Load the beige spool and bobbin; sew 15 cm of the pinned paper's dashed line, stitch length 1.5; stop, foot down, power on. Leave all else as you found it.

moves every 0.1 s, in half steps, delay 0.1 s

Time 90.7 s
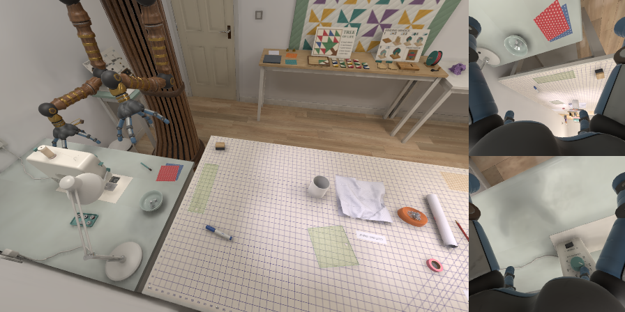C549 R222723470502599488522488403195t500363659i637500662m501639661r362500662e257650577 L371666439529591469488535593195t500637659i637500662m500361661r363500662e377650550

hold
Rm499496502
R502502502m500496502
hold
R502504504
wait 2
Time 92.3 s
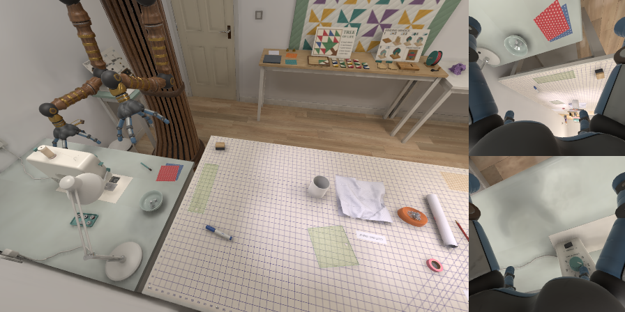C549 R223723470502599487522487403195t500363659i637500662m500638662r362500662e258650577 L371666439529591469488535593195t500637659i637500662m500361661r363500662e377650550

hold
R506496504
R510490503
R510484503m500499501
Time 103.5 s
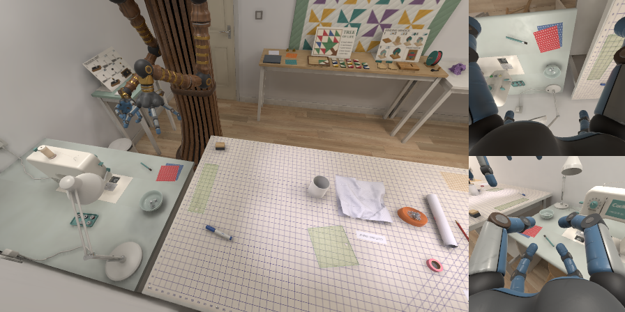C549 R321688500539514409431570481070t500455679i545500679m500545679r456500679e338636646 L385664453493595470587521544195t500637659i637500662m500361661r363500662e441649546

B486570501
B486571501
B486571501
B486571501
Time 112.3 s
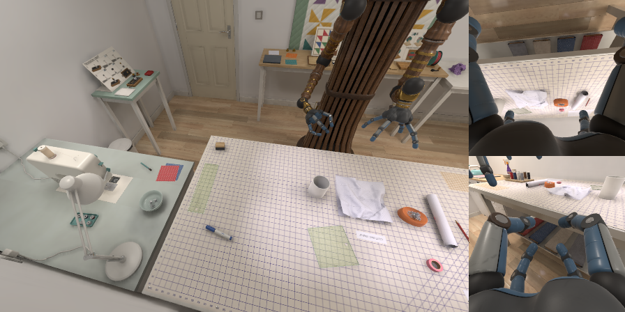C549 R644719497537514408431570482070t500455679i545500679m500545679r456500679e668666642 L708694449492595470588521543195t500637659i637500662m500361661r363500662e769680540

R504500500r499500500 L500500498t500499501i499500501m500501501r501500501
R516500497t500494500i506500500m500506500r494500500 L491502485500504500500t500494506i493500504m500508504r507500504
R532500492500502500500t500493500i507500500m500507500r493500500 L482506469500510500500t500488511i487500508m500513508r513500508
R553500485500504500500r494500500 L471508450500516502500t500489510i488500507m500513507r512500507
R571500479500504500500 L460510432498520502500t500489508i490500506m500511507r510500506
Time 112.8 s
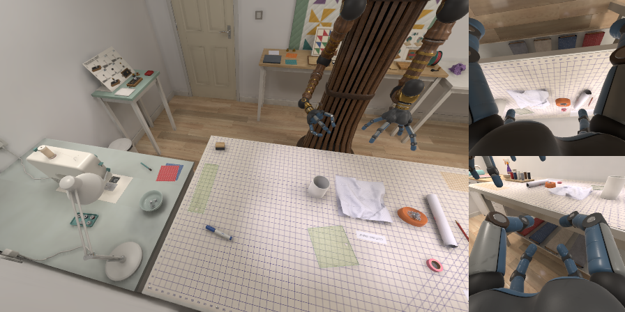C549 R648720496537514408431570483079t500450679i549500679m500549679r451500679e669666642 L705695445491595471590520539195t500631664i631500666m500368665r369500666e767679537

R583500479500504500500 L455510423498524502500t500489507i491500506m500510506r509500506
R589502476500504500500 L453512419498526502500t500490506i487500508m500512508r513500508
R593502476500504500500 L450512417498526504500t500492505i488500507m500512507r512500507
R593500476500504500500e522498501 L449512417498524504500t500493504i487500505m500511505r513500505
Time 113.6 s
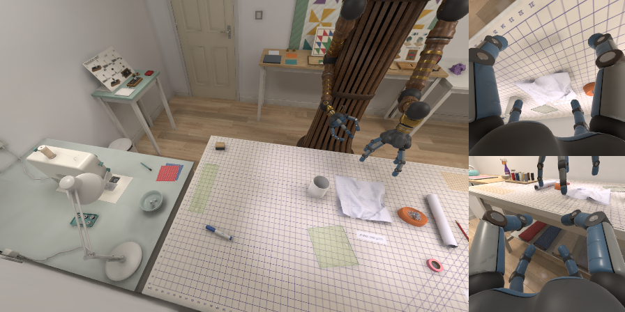C549 R683720485531514406430570487084t500448679i552500679m500552679r448500679e681664643 L683701410480595476597522505192t500608679i603500679m500396679r397500679e757667506

R520498497500500500500 L449510417496526504500t500493500i488500500m500512500r512500500
L449510419496524504500t500491500i488500500m500512500r512500500
L451508423496524504500t500490500i488500500m500512500r512500500
R500500502 L455508429498522502500t500491500i488500500m500512500r512500500
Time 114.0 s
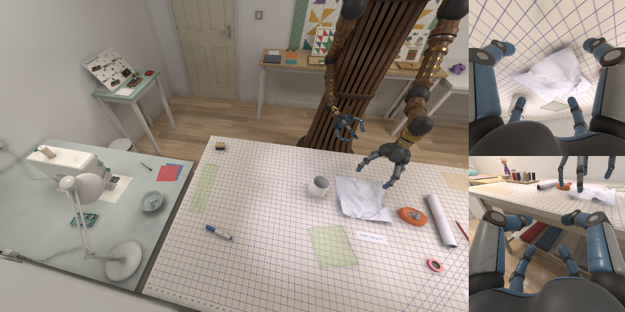C549 R688720483530514406430570488084t500448679i552500679m500552679r448500679e683664642 L672704392474595480596523486168t500598679i589500679m500411679r411500679e750654490

L464506442498516502500t500491500i488500500m500512500r512500500
L473502460496512502500t500491500i488500500m500512500r512500500
L489500481t500490500i488500500m500512500r512500500
L498496496498502502500t500490500i488500500m500512500r512500500
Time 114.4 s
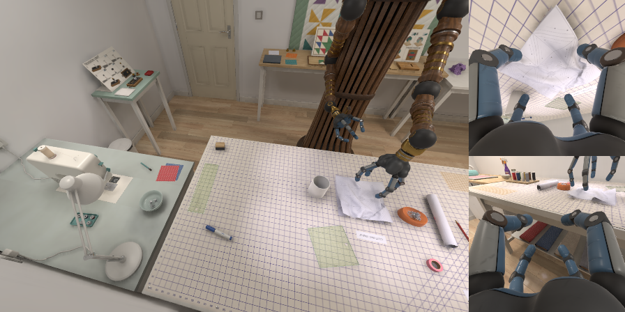C549 R688721483530514406430570488084t500448679i552500679m500552679r448500679e682665642 L663707379471594484593524473141t500586679i574500679m500425679r426500679e742639477

L502498504t500489500i488500500m500512500r512500500
Lt500490500i495500500m500505500r505500500
Lt500490500i495500500m500505500r505500500
Lt500488500i496500500m500504500r504500500
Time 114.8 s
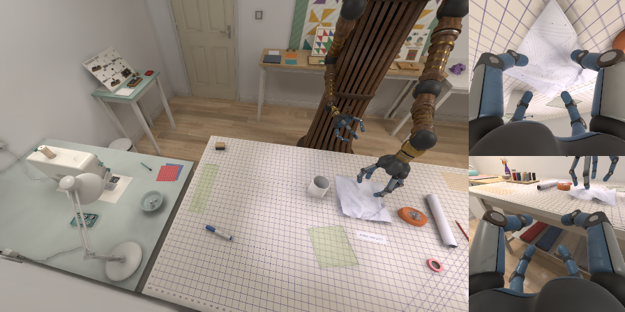C549 R688720483530514406430570488084t500448679i552500679m500552679r448500679e682665642 L663706378470594484593524472115t500573679i561500679m500438679r439500679e742638477

Lt500488500
R502500500 Lt500494499i490500498m500510498r510500498
Lt500499500i499500500m500501500r501500500
Lt500498500
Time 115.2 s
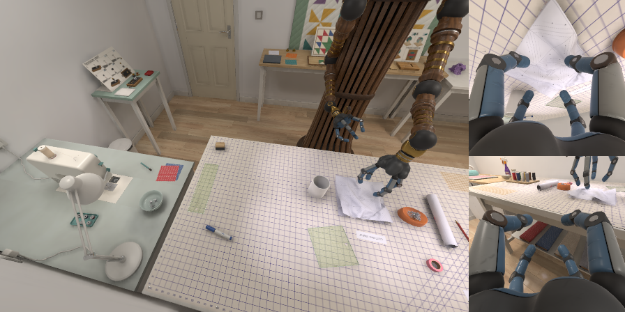C549 R688721483531514406430570488084t500448679i552500679m500552679r448500679e682665642 L663706378470594483593524472097t500560679i557500679m500443678r443500679e742638477

hold
hold
L498510500
L494522498
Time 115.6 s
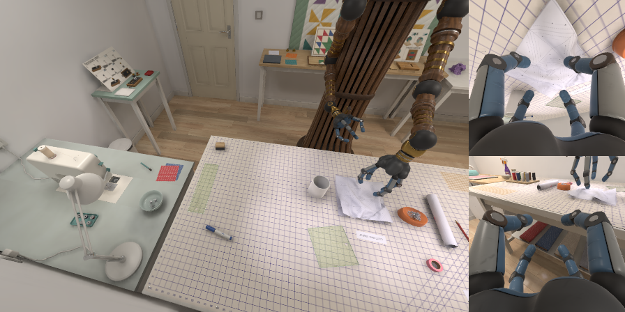C549 R688721483530514406430570488084t500448679i552500679m500552679r448500679e682665642 L663706378470594483593524472095t500558679i557500679m500443679r443500679e742638477

L492532499
L492536497
L494532498
L498524502
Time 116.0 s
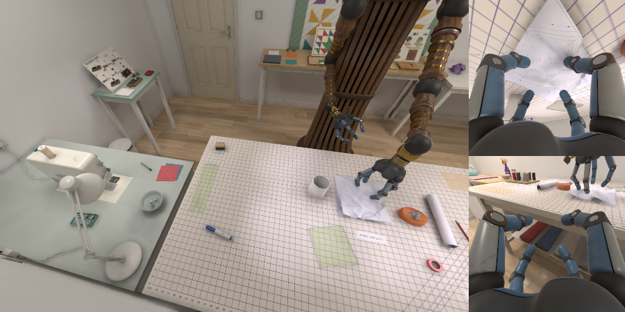C549 R688721483530514406430570488084t500448679i552500679m500552679r448500679e682665642 L661714377470594484593524472095t500558679i557500679m500443679r443500679e739635476

L502520502
L504518504
L503510510500494500500t500501500
L503508522500486500500
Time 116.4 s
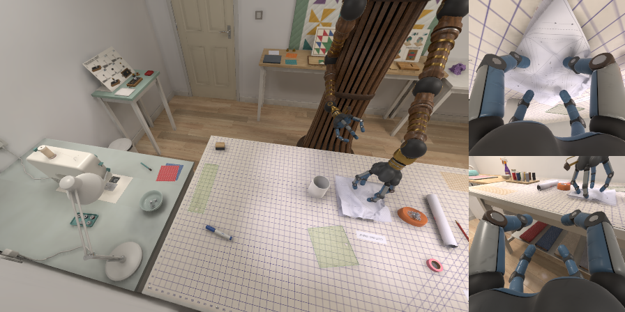C549 R688721483530514406430570488084t500448679i552500679m500552679r448500679e682665642 L661718377470594483593524472094t500556678i557500679m500443679r443500679e737633475

L504508536500478500500t500503501
L507506546500470502500t500504501i503500501
L515506547500466502500i504500501
L525508544502464502500t500505501i505500501
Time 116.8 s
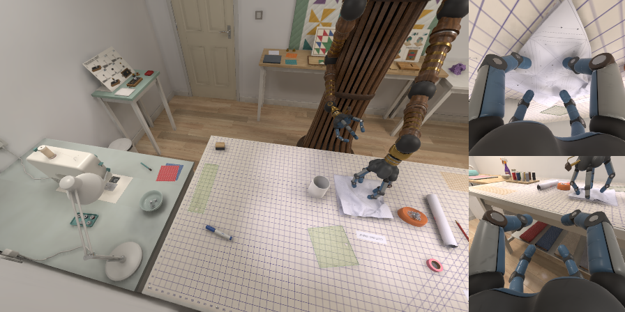C549 R688721483531514406430570488084t500448679i552500679m500552679r448500679e682665642 L661718382474594478596523486093t500556678i555500678m500443679r443500679e740643482

L535508540502462502500i506500501
L544508535502462502500
L552508531502464500500t500505501
L558508528500466500500i505501501
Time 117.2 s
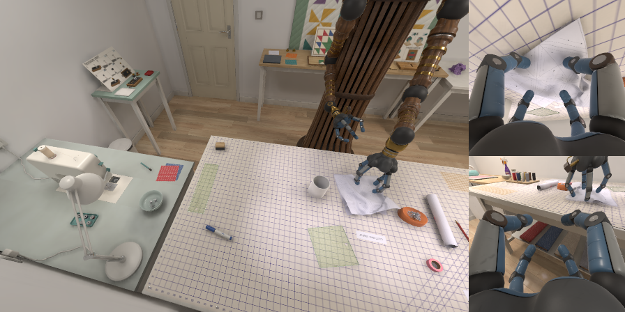C549 R688721483531514406430570488084t500448679i552500679m500552679r448500679e682665642 L668718390480594472596524512094t500556678i557499679m500443679r443500679e746654492

L562508528500470500500t500506502
L562508528500472500500t500507502
L558508532500476500500i505502501
L557508540502480500500
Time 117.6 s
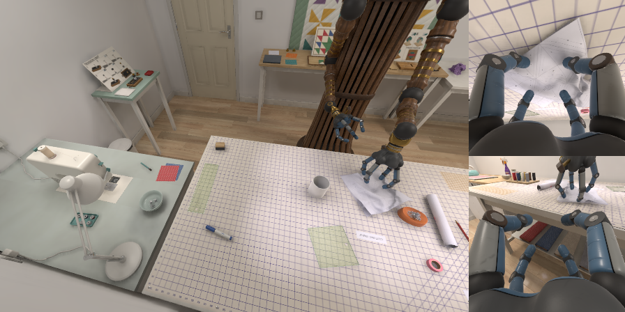C549 R688721483531514406430570488084t500448679i552500679m500552679r448500679e682665642 L680718395487594468591525534093t500555679i558499679m500443679r443500679e751662501

L551508549500484500500t500508501
L544508553500488500500t500508501
L534510560500490500500t500509501
L524508565500492500500
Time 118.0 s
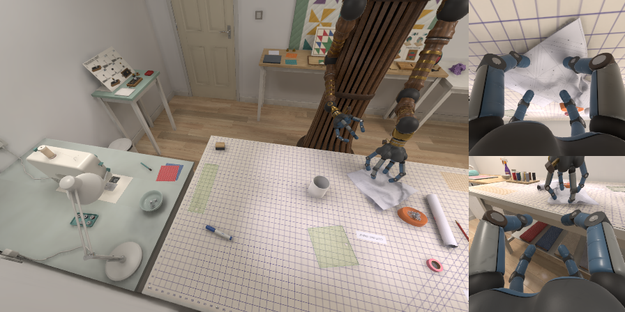C549 R688721483531514406430570488084t500448679i552500679m500552679r448500679e682665642 L691718404490594467586525545094t500556679i558500679m500443679r443500679e757669511

L515508569
L507510570
L501510570
L498510568i505499501
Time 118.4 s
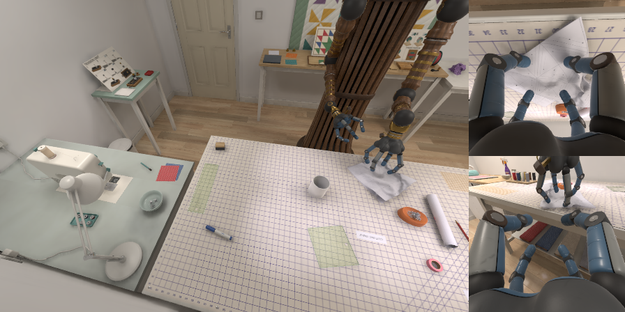C549 R688721483531514406430570488084t500448679i552500679m500552679r448500679e682665642 L694718418492594466585525547096t500558678i557501679m500443679r443500679e761675522

L498510558
L497508544t500507502
L498508526
Lt500507502
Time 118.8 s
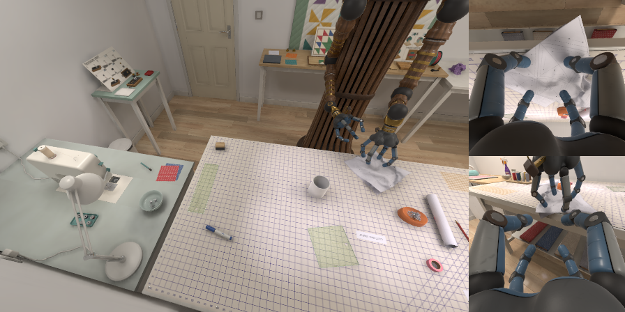C549 R688721483531514406430570488084t500448679i552500679m500552679r448500679e682665641 L693718429492594467585524547096t500558679i557500679m500443679r443500679e763677530

hold
L500510506500500502500
hold
L500510506500500502500
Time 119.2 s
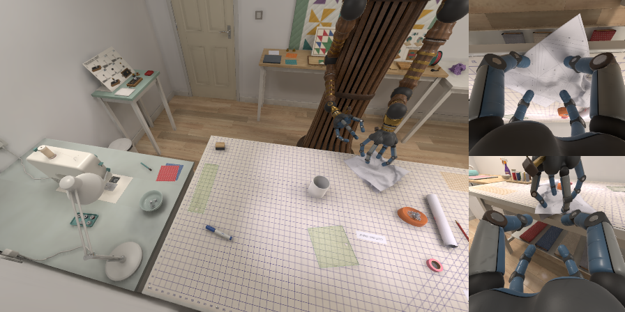C549 R688721483530514406430570488084t500448679i552500679m500552679r448500679e682665641 L693718430492594467585524547096t500558679i557500679m500443679r443500679e763677530

hold
Li506500500
hold
Li506500501
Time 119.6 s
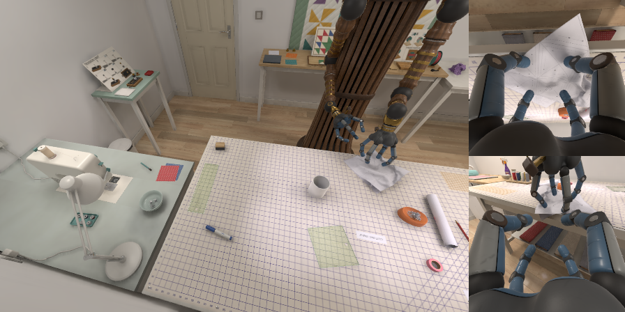C549 R688721483530514406430570488084t500448679i552500679m500552679r448500679e682665641 L693718430492594467585523547096t500558679i558500679m500443679r443500679e763677530

Lt500506501
Li504500501
hold
hold
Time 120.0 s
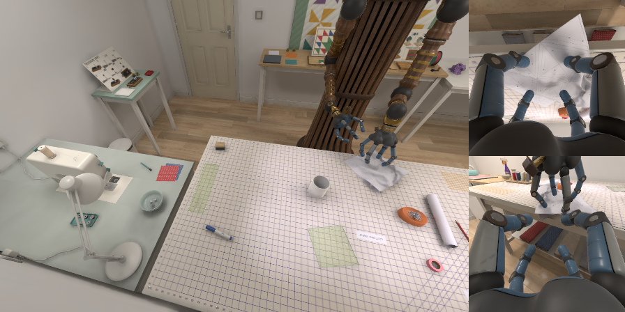C549 R688721483530514406430570488084t500448679i552500679m500552679r448500679e682665641 L693718430492594467585523547096t500558679i558500679m500443679r443500679e763677530

L503508510498494502500
L503508514498490502500
L503508516500488502500
L503506514500488502500i504500501
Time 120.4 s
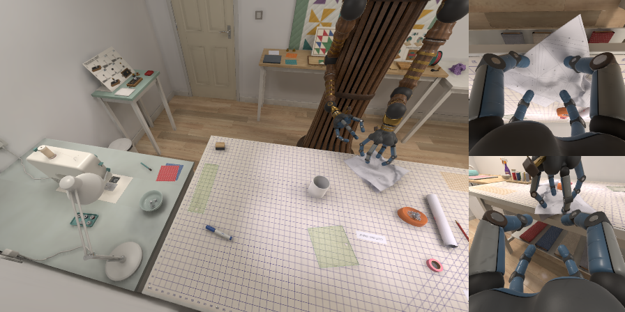C549 R688721483530514406430570488084t500448679i552500679m500552679r448500679e682665641 L693718430493594467584523550096t500558679i558500679m500443679r443500679e763677531

L503494510t500505501
L504478504
L504458500i500500501m500501500r501500500
L506446500t500497499i496500499m500503499r504500499
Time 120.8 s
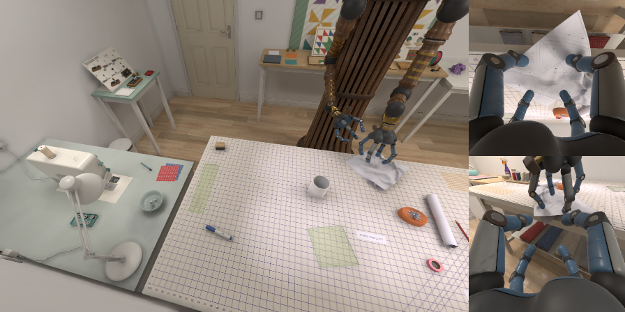C549 R688721483530514406430570488084t500448679i552500679m500552679r448500679e682665642 L694716432495594467581524554101t500563680i561500679m500443679r443500679e763678531

L516446501500502500500t500503500i502500500m500496501r496500501
L530452504500508500500t500514500i515500500m500482501r482500501
L557464510498518498500t500522500i524500500m500473501r472500501
L583476517496528496500t500518499i521500499m500477499r476500499
